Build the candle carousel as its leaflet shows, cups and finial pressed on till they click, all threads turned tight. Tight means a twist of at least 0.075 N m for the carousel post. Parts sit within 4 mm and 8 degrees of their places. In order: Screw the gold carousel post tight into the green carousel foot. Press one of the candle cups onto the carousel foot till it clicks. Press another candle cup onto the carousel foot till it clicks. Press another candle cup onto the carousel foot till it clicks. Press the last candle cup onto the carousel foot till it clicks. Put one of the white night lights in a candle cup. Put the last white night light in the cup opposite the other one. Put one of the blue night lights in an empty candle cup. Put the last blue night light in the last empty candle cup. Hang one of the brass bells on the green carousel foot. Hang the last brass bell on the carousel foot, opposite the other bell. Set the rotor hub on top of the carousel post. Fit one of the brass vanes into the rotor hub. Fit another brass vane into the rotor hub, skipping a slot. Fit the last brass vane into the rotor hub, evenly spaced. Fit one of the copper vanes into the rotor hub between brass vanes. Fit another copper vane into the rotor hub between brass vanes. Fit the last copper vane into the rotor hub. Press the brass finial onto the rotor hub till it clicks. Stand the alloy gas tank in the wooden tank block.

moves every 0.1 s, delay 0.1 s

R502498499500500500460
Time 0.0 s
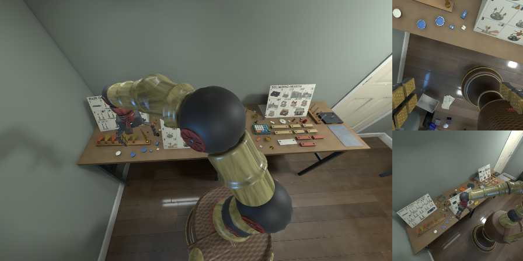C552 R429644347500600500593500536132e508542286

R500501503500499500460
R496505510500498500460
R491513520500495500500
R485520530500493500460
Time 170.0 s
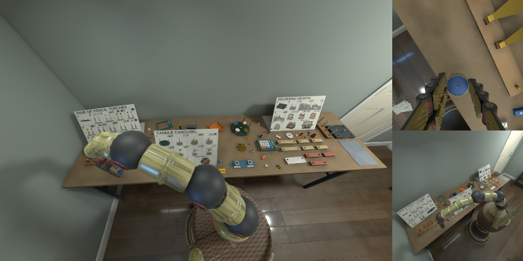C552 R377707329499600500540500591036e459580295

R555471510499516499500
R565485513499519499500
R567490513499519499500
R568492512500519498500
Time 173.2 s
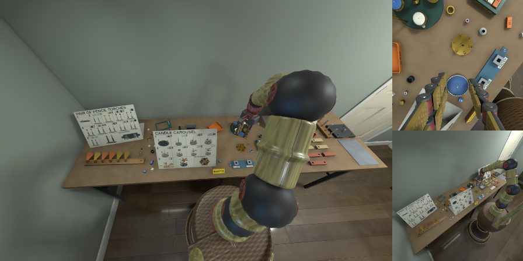C552 R580677385499600499557500418036e554546306

R539494555501519499500
R539493555501519499500
R539496554501519499500
R537508551502518499500
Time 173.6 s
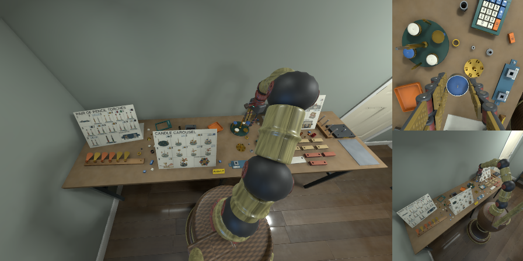C552 R596675407499600499533499406036e563556323

R532524545501516499500
R521544529501510499500
R510558513
R502560502
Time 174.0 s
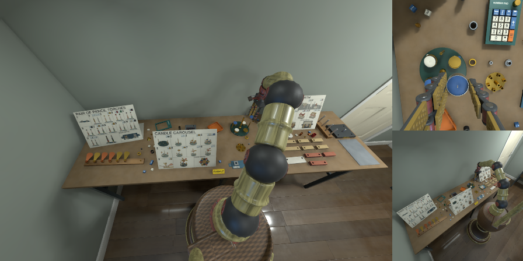C552 R609684425498600498512498401036e572572338

R499552499502500499500
R499541498
R499531498
R500520499
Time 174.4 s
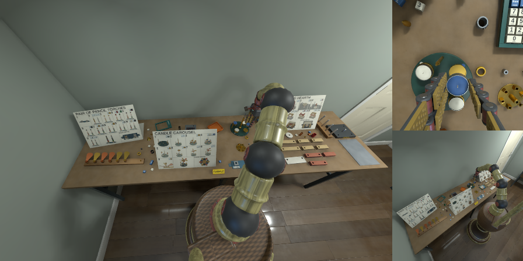C552 R610707426499600499511500401036e574583344

R499513499
R499506499
R499503499
R500501499
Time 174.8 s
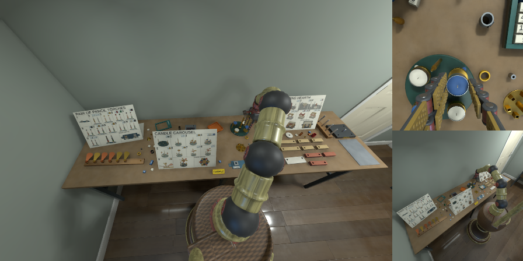C552 R610714426499600500511500401036e575586346

hold
hold
R499498498
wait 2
R498498498
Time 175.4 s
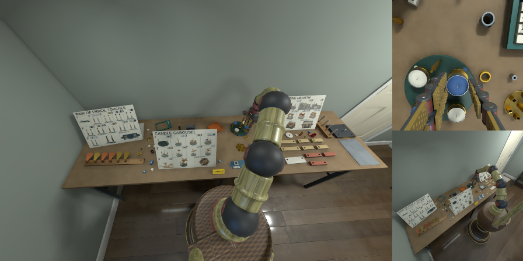C552 R610714426499600500511500401036e575587346

R497498498
hold
hold
hold
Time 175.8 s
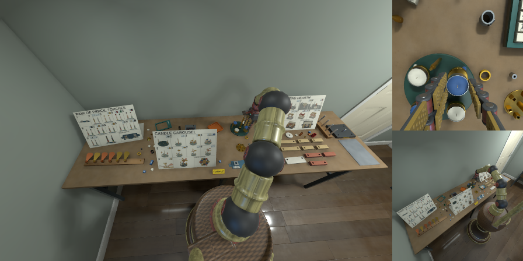C552 R609714426499600500511500401036e575587346

R500502498
R500506498500500499500
R500508498
R499506499501500499500
R499504498
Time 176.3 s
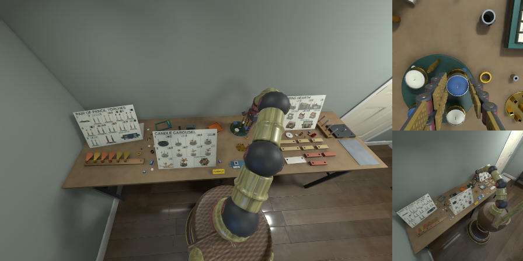C552 R610717426500600500511500401036e575588347

R499502498
hold
hold
hold
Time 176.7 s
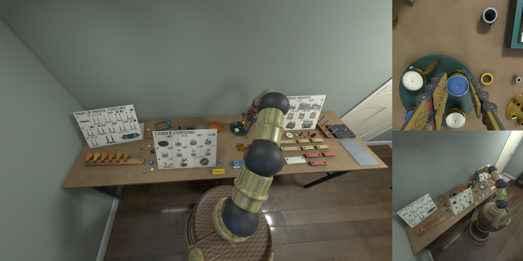C552 R609719426500600501511500401036e575589347

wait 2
R500499499
R501500500
hold
R500499499
hold
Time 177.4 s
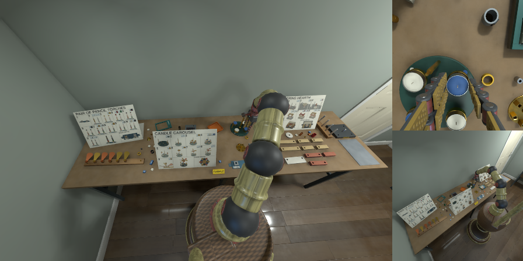C552 R610720426500600500511500401036e575589347

hold
hold
R499498499
R499499499
R499501498
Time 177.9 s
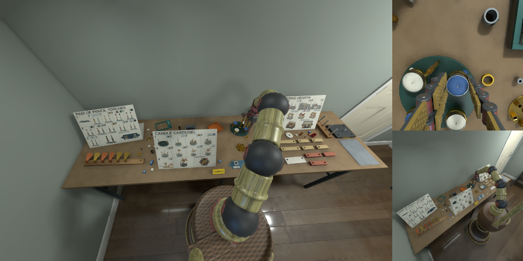C552 R610720426500600501511500401036e575589347

R499502498
R499503498
R499502499
R499503499
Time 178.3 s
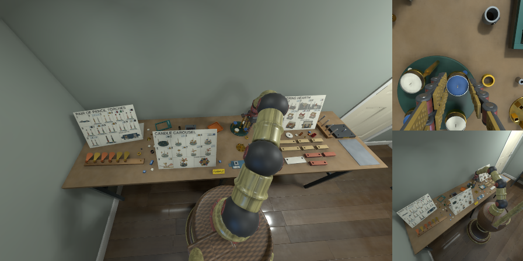C552 R610722426500600500511500401036e575590347

R500503499
R499498499
hold
hold
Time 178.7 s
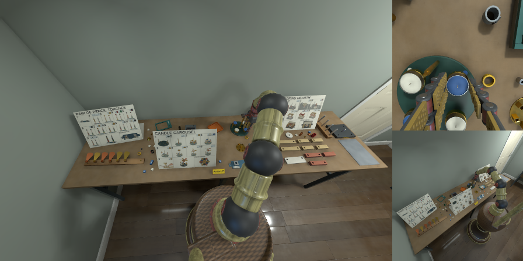C552 R610722426500600501511501401036e576591348

hold
R500498498
hold
R500498498500500500511
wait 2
R499498499
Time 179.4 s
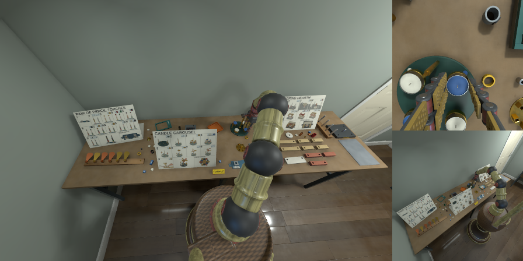C552 R610722426500600500511500401036e575590348

hold
hold
R500496499
R500490499
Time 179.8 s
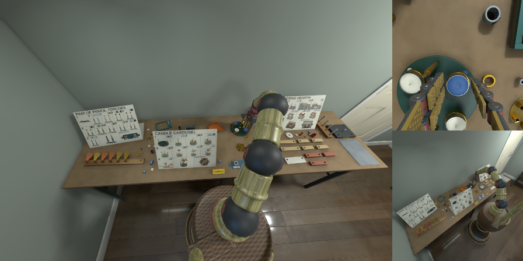C552 R609722426500600500511500401047e575591348

R500480498
R502466494
R507457486500499500497
R517465470500496500500
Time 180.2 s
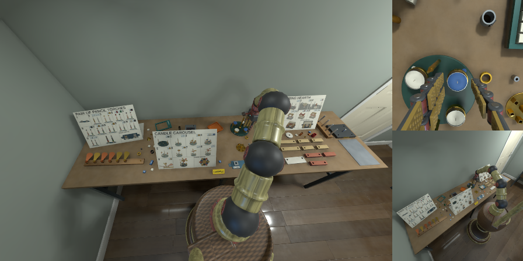C552 R610715425500600501511501401047e575586345

R526481455499494500500
R532493447499493500500
R533497446499492500500
R532499445499492500500
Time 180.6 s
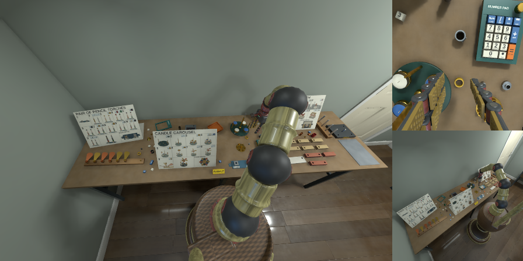C552 R620705410501600501518501402044e578575335

R531498445499493500500
R532498445499493500500
R532498445499493500500
R532499445499493500500
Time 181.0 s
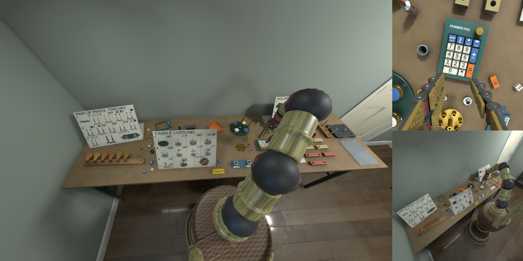C552 R633705387500600501529500404044e584569323

R532498446499493500500
R532498446499493500500
R531499447499493500500
R527502453499493499500
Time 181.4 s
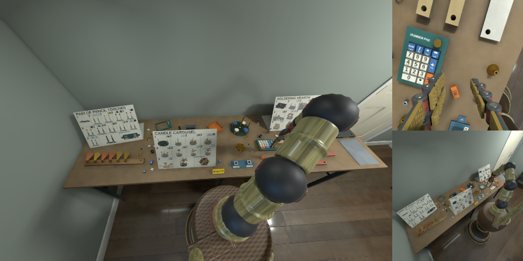C552 R647705365500600500539501408044e591565312

R522506462499494499500
R515511475500496499500
R508514486500497500500
R503513493
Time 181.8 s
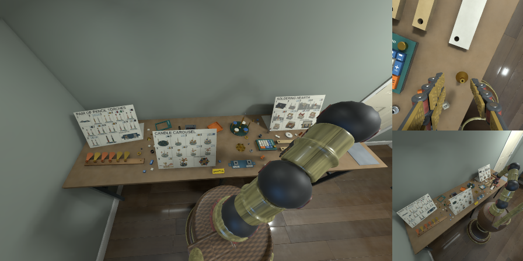C552 R656708350500600501546500411044e596566306

R501510497499499499500
R500506498
R499503499
hold
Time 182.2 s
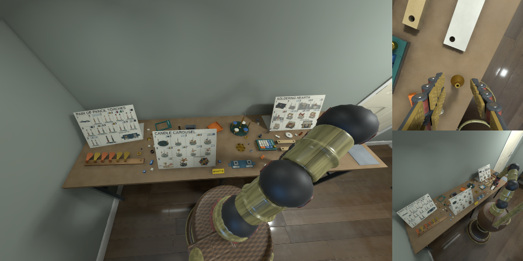C552 R657714348500600500548500412044e598569306

hold
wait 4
R500499499
hold
hold
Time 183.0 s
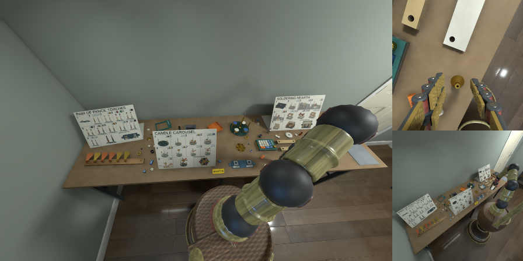C552 R657714348500600500548499412044e599569306

hold
R493503495500500500487
R487509492
R486515493501499500500
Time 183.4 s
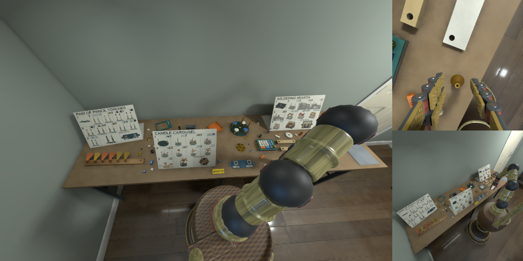C552 R655716347500600499548499412044e598569306

R490516495
R495513497
R499507498
hold
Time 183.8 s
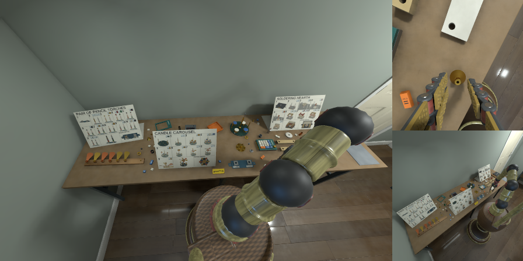C552 R653722346500600500549500413031e599571307

hold
R499498499
hold
R499500499
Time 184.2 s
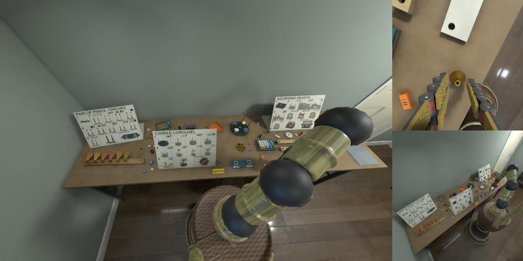C552 R652722346500600500549500413031e599572307

R499504499500501501500
R499509499
R499509498
R499506498500500500476
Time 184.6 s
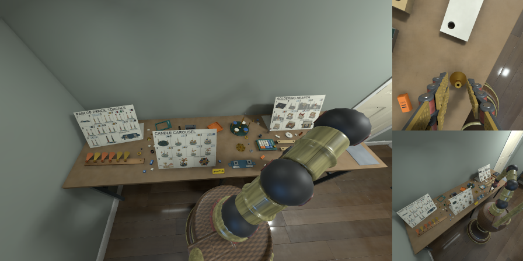C552 R652725346499600500548500412031e601573308

hold
hold
hold
R500499499
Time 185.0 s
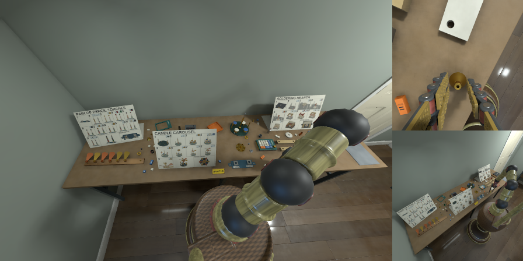C552 R652727346499600500548500412029e601574308

hold
hold
hold
R499497499
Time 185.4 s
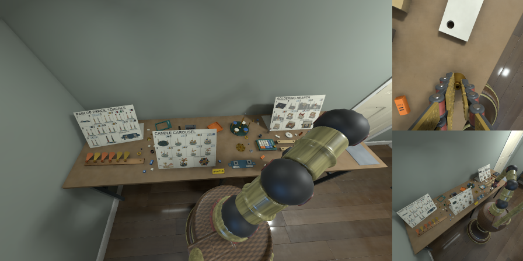C552 R652727346499600500548500412010e601575308

R499490499
R499480499
R500465499
R499453501
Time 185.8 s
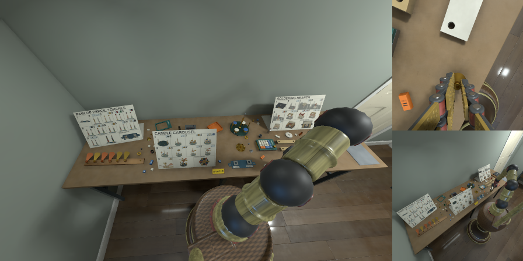C552 R652722346499600500548500412010e600572307

R496447511500498500500
R490451524500496500500
R484467540499493500500
R479483552499492500500
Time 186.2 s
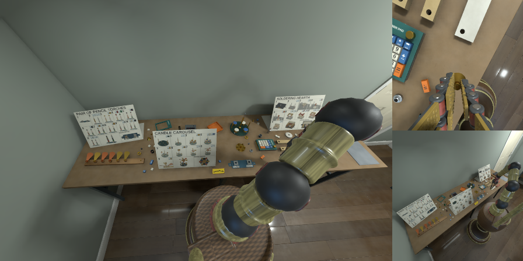C552 R650702353500600500551500414010e592562305

R477493558500491501500
R477493559501490501500
R477492557501490500500
R476492557501491500500
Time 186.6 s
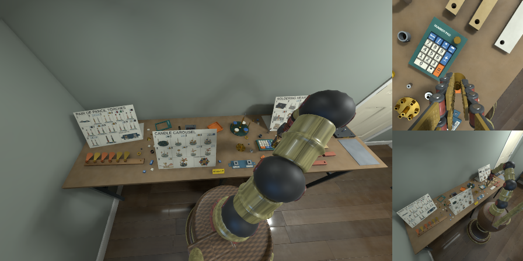C552 R641699376500600499562500422010e587564314

R476493557501491500500
R476493558501491500500
R476493558501491501500
R477493557501491501500
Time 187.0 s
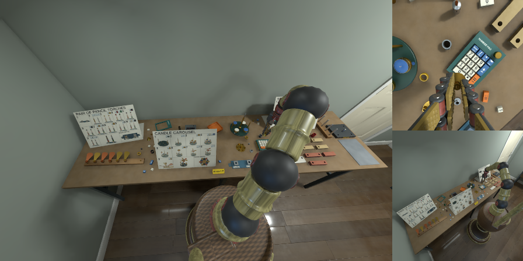C552 R631697401500600499572499431010e583569327

R477493556501490500500
R477493554501491500500
R479494549502492500500
R483497541502493500500
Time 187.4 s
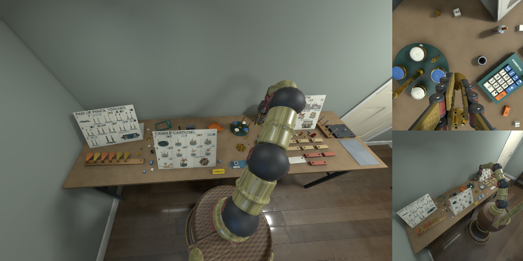C552 R622694424500600499581499441010e579578339

R489502528501494500500
R492508517501496500500
R496510508501498500500
R498508502501499500500
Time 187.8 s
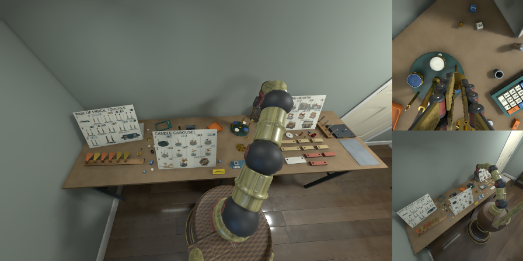C552 R618697435500600499585500447010e577586347

R499505499501499500500
R499502498
R499500498
hold
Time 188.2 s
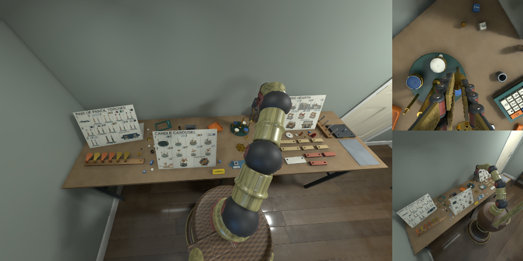C552 R617700436500600500585500448010e577588348

hold
R500503498
R500508498501500500500
R500511498
R500509498
R500505498
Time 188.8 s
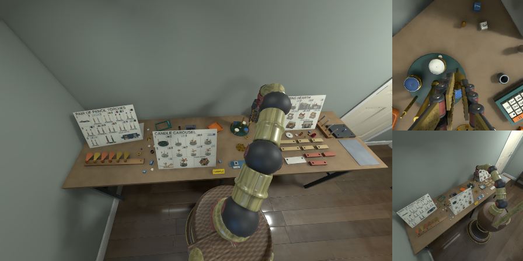C552 R618703436500600500585500448010e578590348

R500502498501500499500
R500500498
hold
hold
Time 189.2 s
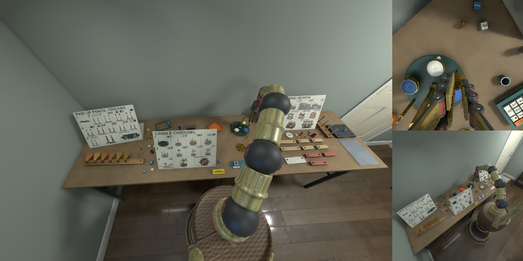C552 R618705436500600501585500448010e578590348

R499498499
hold
R499499499
R499500499499500500500
hold
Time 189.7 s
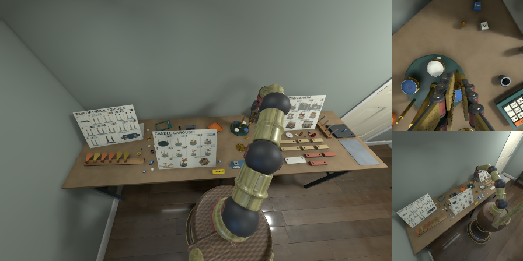C552 R618705436500600501585500448010e578590348

R499499499
hold
hold
hold
hold
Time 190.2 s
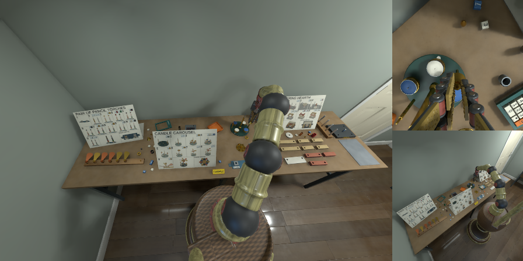C552 R618706436500600500585500448010e578591349

hold
R500499498501500500500
R500500498
R499502498
R499503498
